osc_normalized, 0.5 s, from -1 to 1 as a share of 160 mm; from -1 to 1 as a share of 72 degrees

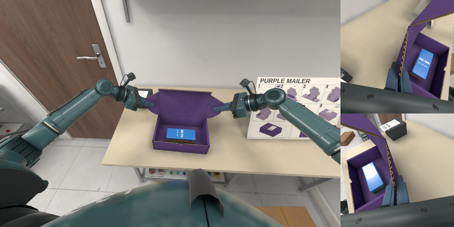R 577 -111 163, 23 79 -57, 96 -28 0, 2. L 552 189 162, 38 -72 -58, -89 -46 -1, 2. Base. Head 11 46. Camera 108 15 582, 68 13 -72, 19 -98 0

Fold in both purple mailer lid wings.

[-0.105, 0.061, -0.009, 0.004, -0.012, -0.361, 1.00, -0.091, -0.076, -0.006, 0.001, -0.017, 0.350, 1.00, 0.000, 0.000, 0.000, 0.000, 0.000]
